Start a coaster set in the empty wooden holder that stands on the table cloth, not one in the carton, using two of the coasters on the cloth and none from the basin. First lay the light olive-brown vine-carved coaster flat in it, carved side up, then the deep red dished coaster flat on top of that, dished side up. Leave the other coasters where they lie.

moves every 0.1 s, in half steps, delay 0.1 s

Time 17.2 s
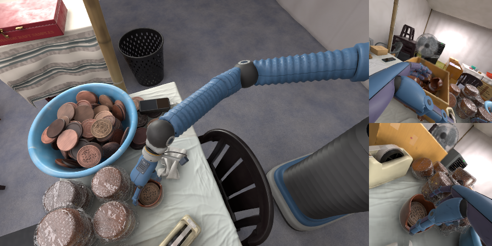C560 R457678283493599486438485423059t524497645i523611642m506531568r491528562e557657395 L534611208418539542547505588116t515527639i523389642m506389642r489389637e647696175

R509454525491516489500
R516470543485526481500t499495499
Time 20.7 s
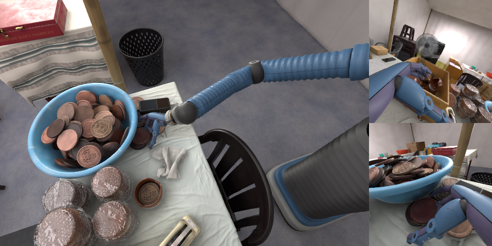C560 R445690338444567452437503577072t522484641i523611642m506531568r491528562e581685424 L534611208418539542547505588116t515527639i523389642m506389642r489389637e647696175

hold
hold
Rt501501501i500497501
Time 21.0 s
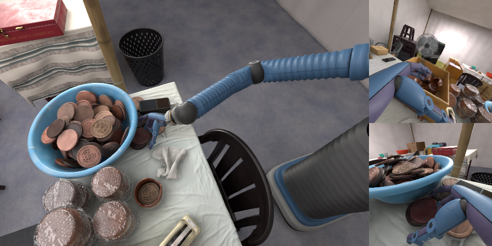C560 R445690338444567452437503577072t522484641i523611642m506531568r491528562e581685423 L534611208418539542547505588116t515527639i523389642m506389642r489389637e647696175

Rt499501501i500496501
Rt496501501i500496501
R502496498t496501501i500496501
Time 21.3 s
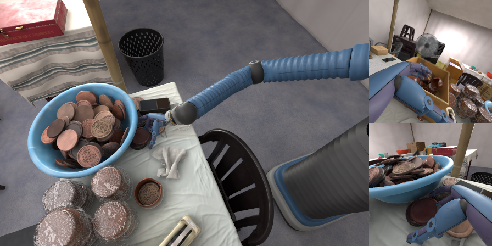C560 R445690338444567452437503577071t522484642i523609643m506531568r491528562e581685423 L534611208418539542547505588116t515527639i523389642m506389642r489389637e647696175

Rt496503501
Rt499507502
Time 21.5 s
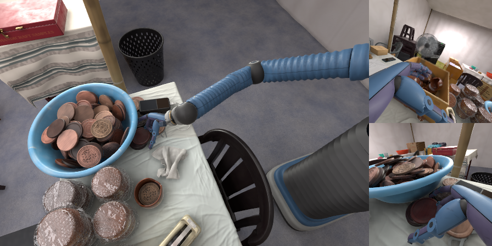C560 R445690338444567452437503577069t519485643i523607643m506531568r491528562e581685423 L534611208418539542547505588116t515527639i523389642m506389642r489389637e647696175

hold
Rt501507502
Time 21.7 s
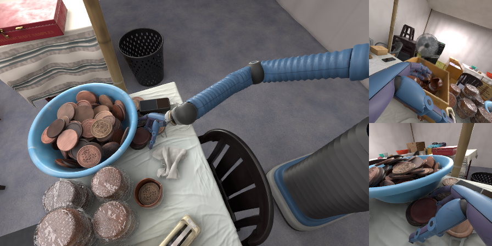C560 R445690338444567452437503577066t517487643i523605644m506531568r491528562e581685423 L534611208418539542547505588116t515527639i523389642m506389642r489389637e647696175

Rt501507502
Rt501507502
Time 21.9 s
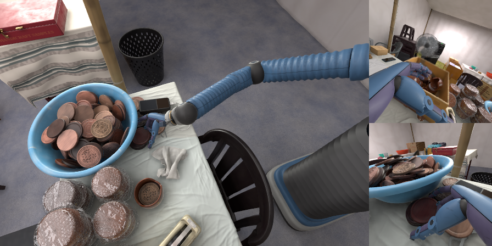C560 R445690338444567452437503577061t518492645i523605644m506531568r491528562e581685423 L534611208418539542547505588116t515527639i523389642m506389642r489389637e647696175

Rt501507501
Rt501508501
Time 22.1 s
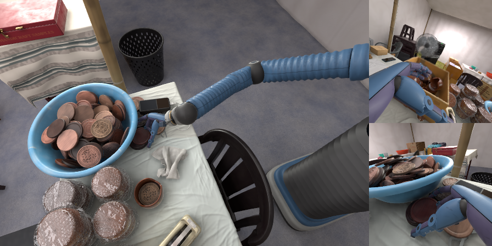C560 R445690338444567452437503577057t518496646i523605644m506531568r491528562e581685423 L534611208418539542547505588116t515527639i523389642m506389642r489389637e647696175

Rt501508501
Rt501507501
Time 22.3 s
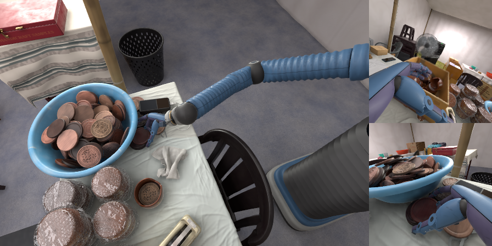C560 R445690338444567452437503577051t519502647i523605644m506531568r491528562e581685423 L534611208418539542547505588116t515527639i523389642m506389642r489389637e647696175

Rt501507501
Rt501507501
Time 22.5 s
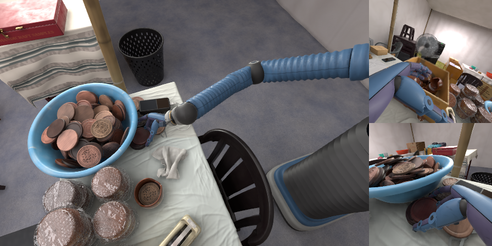C560 R445690338444567452437503577047t520506647i523605644m506531568r491528562e581685423 L534611208418539542547505588116t515527639i523389642m506389642r489389637e647696175

Rt500507501
Rt500508501i501500500
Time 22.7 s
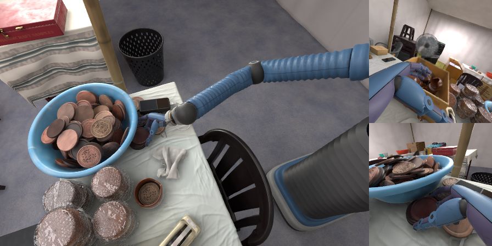C560 R445690338444567452437503577045t520509648i523606643m506531568r491528562e581685423 L534611208418539542547505588116t515527639i523389642m506389642r489389637e647696175

Ri501498500
hold
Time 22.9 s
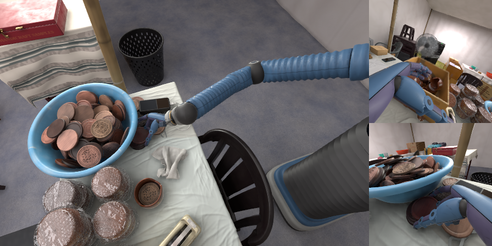C560 R445690338444567452437503577044t520511648i524608643m506531568r491528562e581685423 L534611208418539542547505588116t515527639i523389642m506389642r489389637e647696175

R504494500i500495501
R506494500i499495501
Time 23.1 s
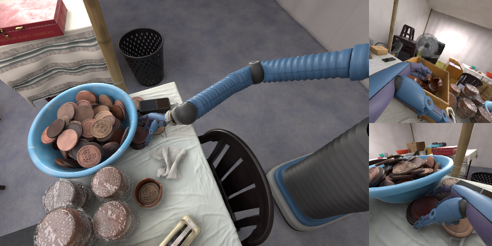C560 R445690338444567452437503577044t520511648i524609643m506531568r491528562e581685423 L534611208418539542547505588116t515527639i523389642m506389642r489389637e647696175

R508494500t500504501
R508494498
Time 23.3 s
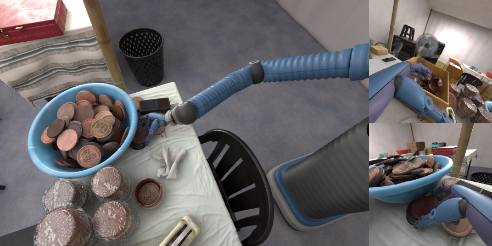C560 R446690338444567452437503577043t520511648i524609643m506531568r491528562e581685424 L534611208418539542547505588116t515527639i523389642m506389642r489389637e647696175

R510494499
R510494499
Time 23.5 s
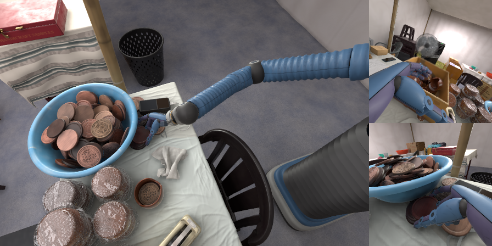C560 R446690338444567452437503577043t520511648i524608643m506531568r491528562e581685424 L534611208418539542547505588116t515527639i523389642m506389642r489389637e647696175

R510492501
R510492501498500500500
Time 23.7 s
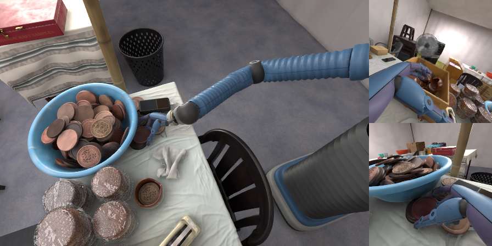C560 R447690338444567452437503577043t520511648i524608643m506531568r491528562e582685424 L534611208418539542547505588116t515527639i523389642m506389642r489389637e647696175

R510492501
R514490503
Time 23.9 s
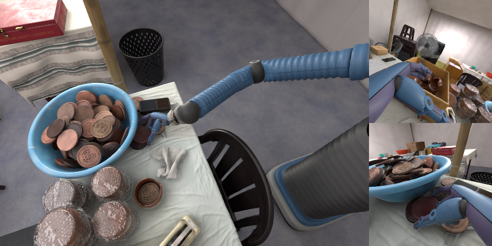C560 R448690338444567451437503577044t520511648i524608643m506531568r491528562e582685425 L534611208418539542547505588116t515527639i523389642m506389642r489389637e647696175

R520486507
R527482514
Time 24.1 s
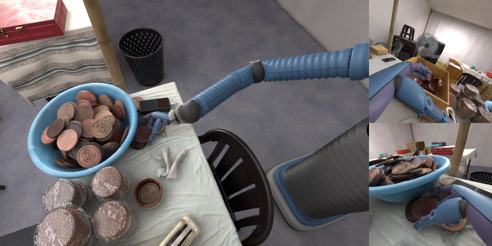C560 R449689338444567451437503577044t520511648i524608643m506531568r491528562e583685426 L534611208418539542547505588116t515527639i523389642m506389642r489389637e647696175

R533480518e511492525
R537474518
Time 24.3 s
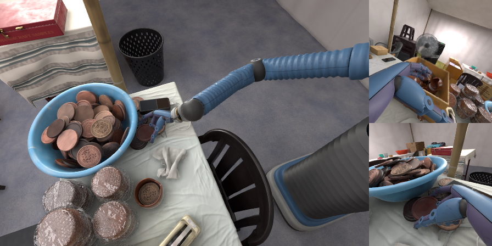C560 R452688340444567451437503577044t520511648i524608643m506531568r491528562e584685428 L534611208418539542547505588116t515527639i523389642m506389642r489389637e647696175

R541468520
R543466518
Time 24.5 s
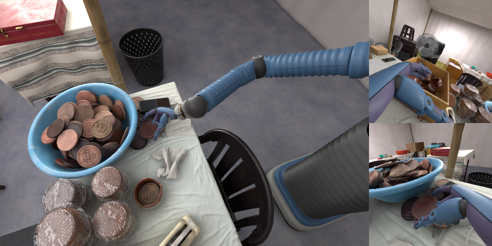C560 R456685342444567451437503577044t520511648i524608643m506531568r491528562e586684432 L534611208418539542547505588116t515527639i523389642m506389642r489389637e647696175

R541460510502494500500
R536454494504484500500
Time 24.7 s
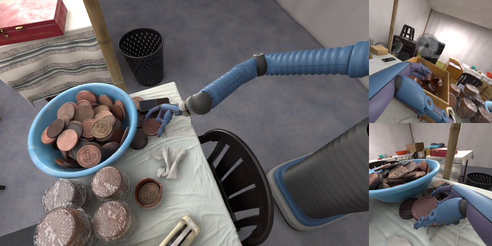C560 R460682344444567451436503577044t520511648i524608643m506531568r491528562e588683435 L534611208418539542547505588116t515527639i523389642m506389642r489389637e647696175

R527456475506474500500e497474520
R516464457506462502500e491472514
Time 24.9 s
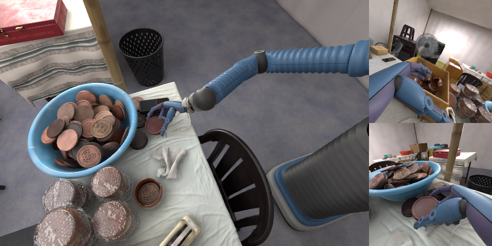C560 R464678343447567448431502573044t520511648i524608643m506531568r491528562e588681438 L534611208418539542547505588116t515527639i523389642m506389642r489389637e647696175

R507472444506452504500e488476505
R501484442506448504500e486480499
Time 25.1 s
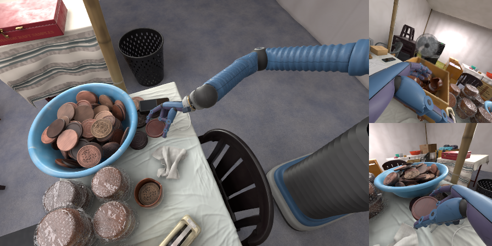C560 R465675337455568443421500562044t520511648i524608643m506531568r491528562e588678440 L534611208418539542547505588116t515527639i523389642m506389642r489389637e647696175

R497488442504448504500e482480493
R495492440504446504500e479478487
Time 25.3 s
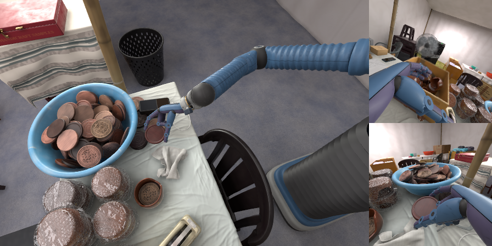C560 R466674331465569437411497546044t520511648i524608643m506531568r491528562e586676440 L534611208418539542547505588116t515527639i523389642m506389642r489389637e647696175

R493490440504446504500e473478480
R493492440502448506500e469480474
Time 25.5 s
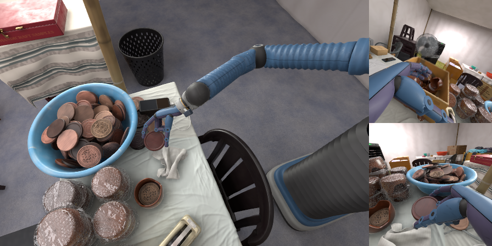C560 R466674325477570432404495528044t520511648i524608643m506531568r491528562e584673439 L534611208418539542547505588116t515527639i523389642m506389642r489389637e647696175

R493494444502452506500
R495492454502460504500
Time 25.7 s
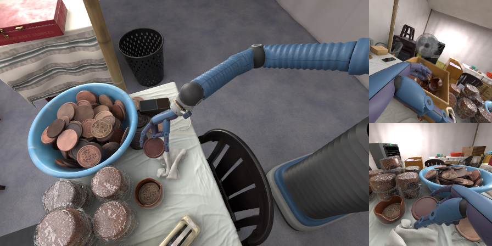C560 R465673318488570430401493510044t520511648i524608643m506531568r491528562e581671437 L534611208418539542547505588116t515527639i523389642m506389642r489389637e647696175

R496490468500470504500
R501494482
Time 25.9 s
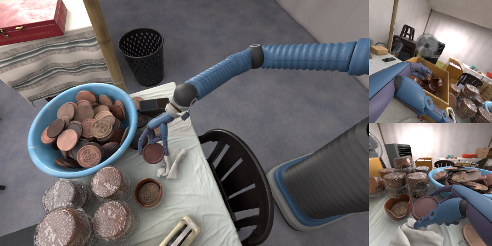C560 R465673314497571429400492497044t520511648i524608643m506531568r491528562e578669435 L534611208418539542547505588116t515527639i523389642m506389642r489389637e647696175

hold
hold
